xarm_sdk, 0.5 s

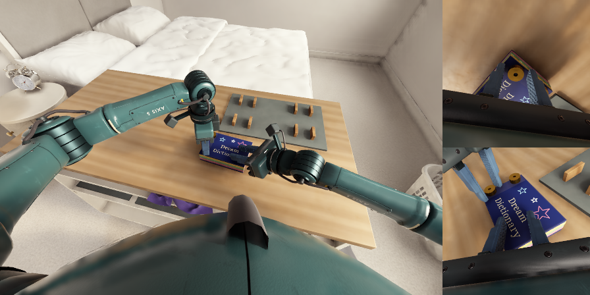R 459 -11 51, 50 72 -47, 82 -57 0, 35. L 475 96 51, 0 0 -100, 97 24 0, 38. Base. Head 6 50. Camera 105 8 494, 64 6 -77, 10 -100 0
right.set_servo_cartesian([459.2, -11.4, 51.1, -179.6, -61.7, 54.9])
right.set_gripper_position(268)
left.set_servo_cartesian([475.1, 95.7, 51.2, -179.9, -0.3, 104.0])
left.set_gripper_position(291)
base.move(0.0, 0.0, 0.0)
head.move(5.7, 50.1)

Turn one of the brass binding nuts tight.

right.set_servo_cartesian([458.9, -12.1, 47.4, -179.0, -61.1, 54.3])
left.set_servo_cartesian([475.0, 95.6, 51.3, -179.9, 0.2, 104.0])
left.set_gripper_position(166)
